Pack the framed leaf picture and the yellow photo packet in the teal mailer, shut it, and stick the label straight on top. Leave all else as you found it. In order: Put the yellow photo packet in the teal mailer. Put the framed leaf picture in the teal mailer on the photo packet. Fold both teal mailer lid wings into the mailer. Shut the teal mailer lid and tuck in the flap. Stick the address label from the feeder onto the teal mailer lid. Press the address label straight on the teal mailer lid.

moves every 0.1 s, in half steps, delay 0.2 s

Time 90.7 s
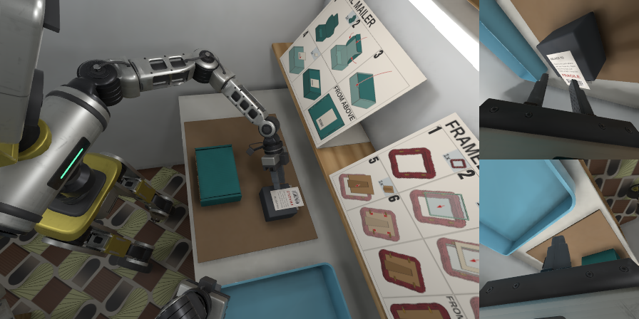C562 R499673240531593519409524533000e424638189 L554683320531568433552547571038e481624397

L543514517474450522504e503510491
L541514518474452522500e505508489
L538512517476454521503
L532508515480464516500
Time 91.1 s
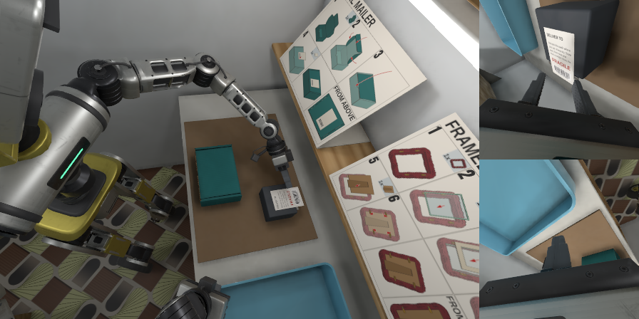C562 R499673240531593519409524533000e424638189 L563686323544562435514567573048e482626395

L521506510485474510500
L511506505493486505500
hold
hold
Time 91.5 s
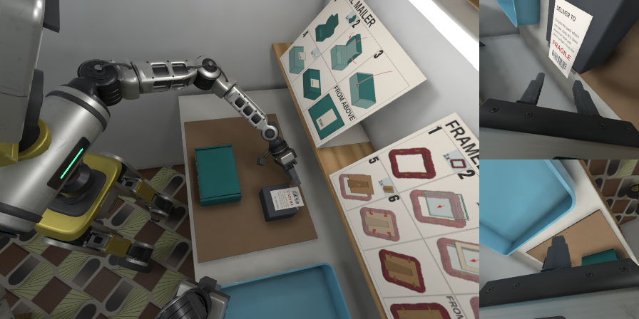C562 R499673240531593519409524533000e424638189 L569688326553559439488577563051e483627393

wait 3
L498498501
hold
hold
L500502500
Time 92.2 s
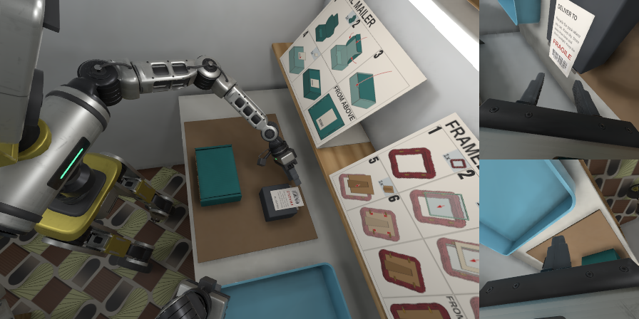C562 R499673240531593519409524533000e424638189 L569687326553559439488577563051e483627393

hold
L502502499
L510510490
L520520479
L524524474
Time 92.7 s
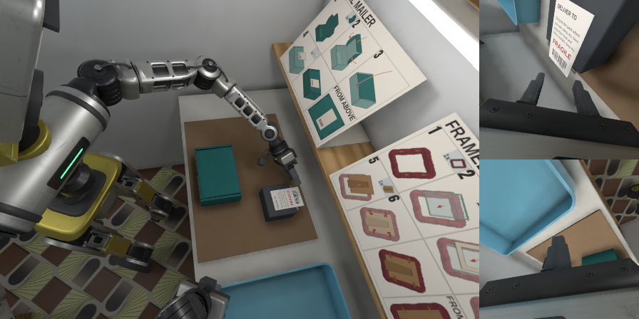C562 R499673240531593519409524533000e424638189 L570688326553559439488577563051e483628392

L523522477
L519518482
L514512485500498500494
L507508493
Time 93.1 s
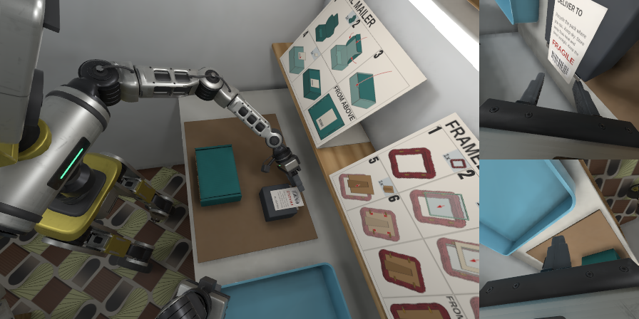C562 R499673240531593519409524533000e424638189 L574692321553559439488577563051e485632385

L503502498
hold
L500498500500500500460
L500500500500500500460
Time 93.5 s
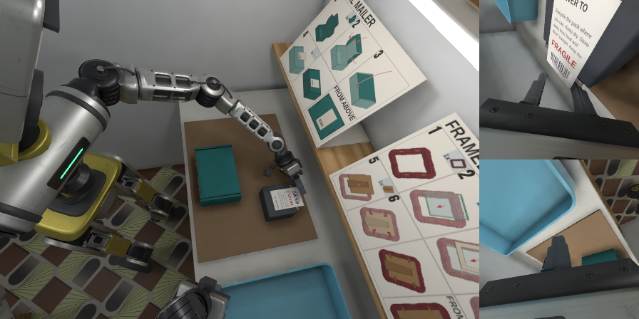C562 R499673240531593519409524533000e424638189 L576694319553559439488577563045e486634381

L500498490500502500484
L500502493
hold
hold
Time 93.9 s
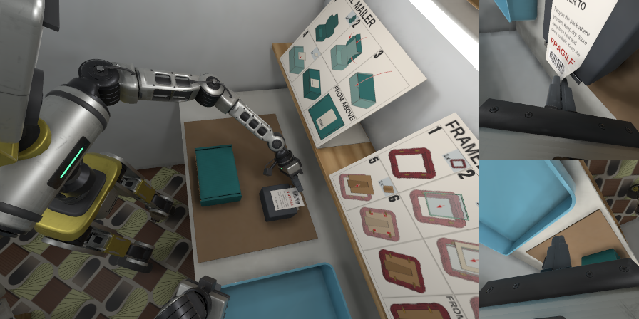C562 R499673240531593519409524533000e424638189 L576694319553559439488576563000e486634381

hold
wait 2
L499498496
L499494496497500499500
L499478496492500498500
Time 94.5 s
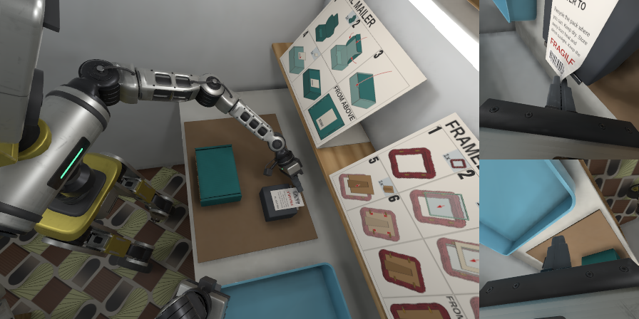C562 R499673240531593519409524533000e424638189 L576694319553559439488576564000e486634381

R499500503 L499462496483500497500
R498502526504496502500 L499448496472500495500
R496506554507490503510 L495448503464500493500
R493508582512484504508 L476456514463500491500
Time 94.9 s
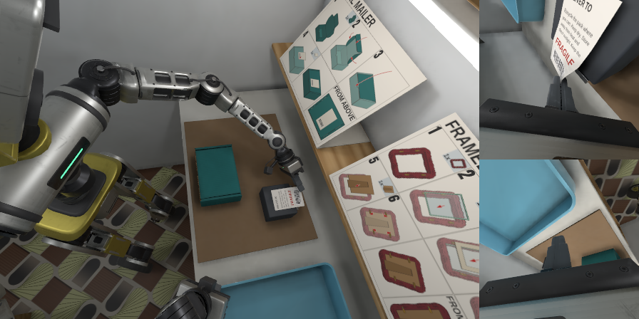C562 R499673240531593519409524533000e424638189 L576690319554555436489580559000e485634383

R490510603516480506510 L452466525468500493500e442546561
R488510614517478508500 L425480539482500495500
R487510620517478508504 L403496546
R487510623519478506500 L393504549
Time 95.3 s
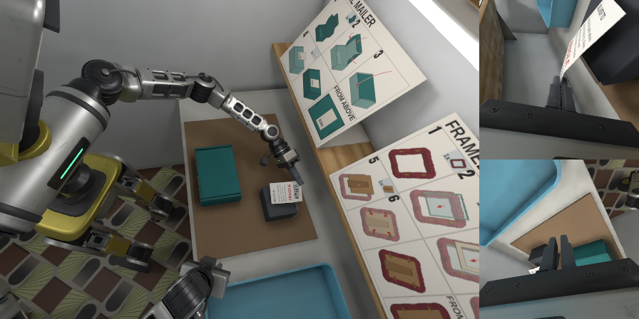C562 R498675257526592530405519524010e430642195 L570680321556534425493593537000e477642393

R487510620519478506504 L390506548500502500500
R489508616518478505500 L393506546
R489508612516480506505 L399506544501502502500
R489508597515482504500 L412506538
